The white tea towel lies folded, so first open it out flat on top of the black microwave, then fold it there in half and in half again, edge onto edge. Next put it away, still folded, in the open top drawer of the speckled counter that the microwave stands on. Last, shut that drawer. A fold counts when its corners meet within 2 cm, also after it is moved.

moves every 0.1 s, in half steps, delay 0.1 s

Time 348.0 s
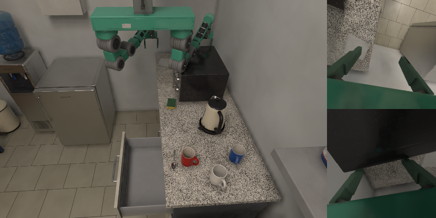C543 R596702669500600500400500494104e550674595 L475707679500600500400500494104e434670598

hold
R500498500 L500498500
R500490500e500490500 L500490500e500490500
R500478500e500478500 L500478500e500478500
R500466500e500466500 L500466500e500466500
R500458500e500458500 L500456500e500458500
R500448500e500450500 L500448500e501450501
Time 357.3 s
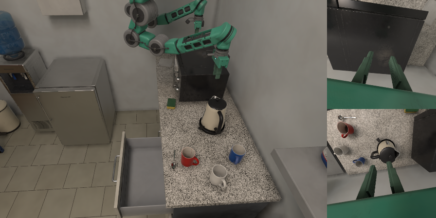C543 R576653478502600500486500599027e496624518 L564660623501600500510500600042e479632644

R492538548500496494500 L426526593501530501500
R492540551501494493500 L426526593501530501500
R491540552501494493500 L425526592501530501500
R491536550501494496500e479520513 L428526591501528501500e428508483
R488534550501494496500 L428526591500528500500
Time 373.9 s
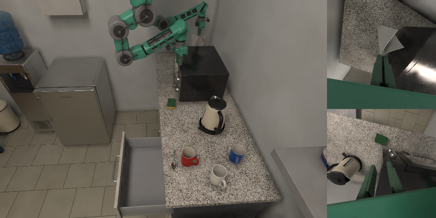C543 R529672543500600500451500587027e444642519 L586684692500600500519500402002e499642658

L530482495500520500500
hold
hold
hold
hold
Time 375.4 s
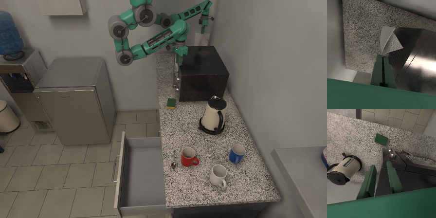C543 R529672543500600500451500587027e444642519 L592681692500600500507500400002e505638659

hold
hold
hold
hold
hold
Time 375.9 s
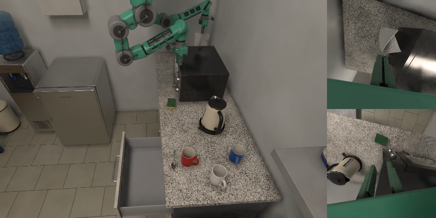C543 R529672543500600500451500587027e444642519 L592681692500600500507500400002e505638659

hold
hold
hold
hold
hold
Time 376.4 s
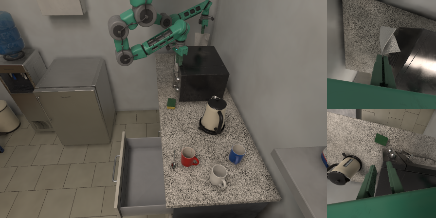C543 R529672543500600500451500587027e444642519 L592681692500600500507500400002e505638659

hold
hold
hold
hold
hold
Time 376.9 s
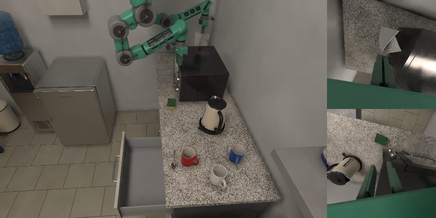C543 R529672543500600500451500587027e444642519 L592681692500600500507500400002e505638659

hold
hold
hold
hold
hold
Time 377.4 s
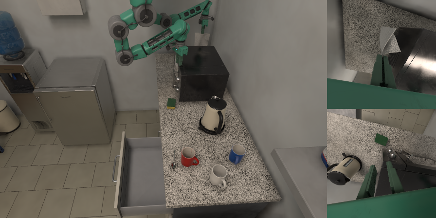C543 R529672543500600500451500587027e444642519 L592681692500600500507500400002e505638659

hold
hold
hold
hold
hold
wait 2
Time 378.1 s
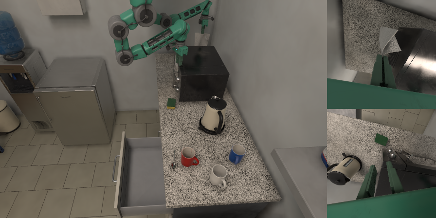C543 R529672543500600500451500587027e444642519 L592681692500600500507500400002e505638659

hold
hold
L503498480
L504496456
L506494425
L506494408
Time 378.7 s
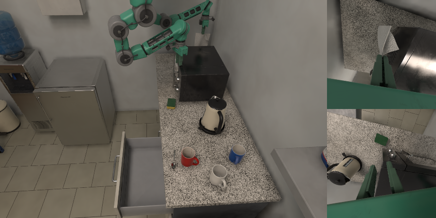C543 R529672543500600500451500587027e444642519 L592680686500600500507500400002e505639658

L507492395500500500500
L508492394
L508494391500500500500
L508498391503500500500
L508500391
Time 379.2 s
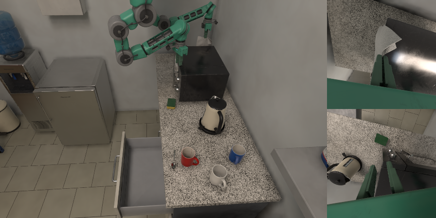C543 R529672543500600500451500587027e444642519 L594679661500600501507501400002e503640651

L508502391503500500500
L510500392503500500500
L510500392504502501500
L508502391504502501500
L508502391
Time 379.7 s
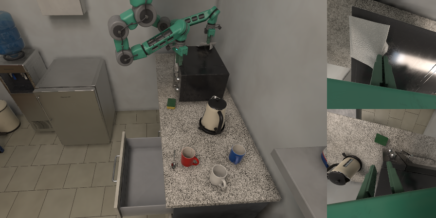C543 R529672543500600500451500587027e444642519 L595679635500600504507504400002e504640643

L507502392503500500500
L510502392503500500500
L510502392506500500500
L508502391
L508500391503500500500
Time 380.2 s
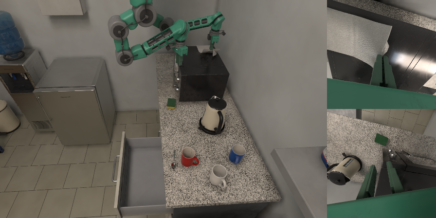C543 R529672543500600500451500587027e444642519 L597680608499600508507508401002e509639633

L508502391503500500500
L510500395504500499500
L507502404504500499500
L506500419
L505500438
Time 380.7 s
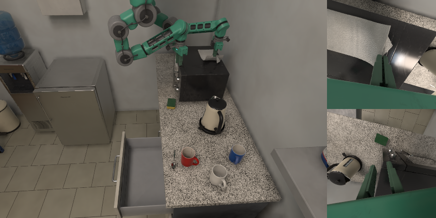C543 R529672543500600500451500587027e444642519 L599680583500599512507512401002e516633621

L502500466500500500500
hold
hold
hold
hold
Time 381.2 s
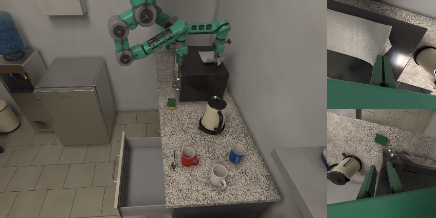C543 R529672543500600500451500587027e444642519 L599680577500599512507512401002e518631617

L500500500
hold
L504506496
L511514489
L515520484497502500500
L514522483
L504522490494500500500
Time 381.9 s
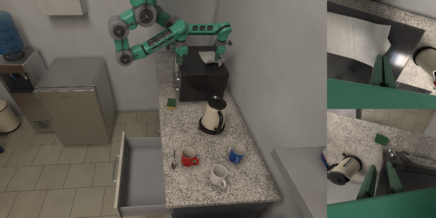C543 R529672543500600500451500587027e444642519 L601683575500599511506511401002e520630616

L490518499494500500500
L482516504494500500500
L476518507496500499500
L480518503
L486520503501500501500
